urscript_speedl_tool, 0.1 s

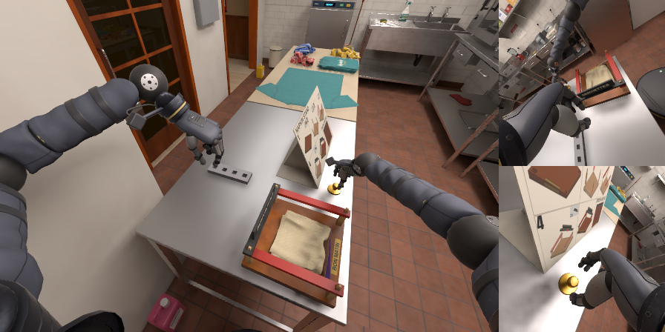R 364 623 541, 0 100 0, 21 0 98, 55, tips 15 12 124, 24 82 126, 6 82 125, -10 40 66, -21 39 60. L -107 371 389, 0 100 0, -99 0 16, 8, tips 15 -30 124, 15 -63 125, 6 -44 74, -10 -40 66, -21 -39 60. Base. Head 14 45. Camera 689, 0 71 71, 100 0 0

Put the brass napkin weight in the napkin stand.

speedl(in_tool([-0.003, 0.002, 0.030, 0.00, 0.00, 0.00]), a=5) # right
rq_move(127) # right
set_thumb([-0.001, 0.021, 0.000]) # right
set_index([-0.005, -0.011, 0.000]) # right
set_middle([0.000, 0.000, 0.000]) # right
set_ring([0.000, 0.000, 0.000]) # right
set_little([0.000, 0.000, 0.000]) # right
speedl(in_tool([0.000, 0.000, 0.000, 0.00, 0.00, 0.00]), a=5) # left
rq_move(233) # left
set_thumb([0.000, 0.000, 0.000]) # left
set_index([0.000, 0.000, 0.000]) # left
set_middle([0.000, 0.000, 0.000]) # left
set_ring([0.000, 0.000, 0.000]) # left
set_little([0.000, 0.000, 0.000]) # left
set_base([0.000, 0.000, 0.00])
set_head([0.00, 0.00])
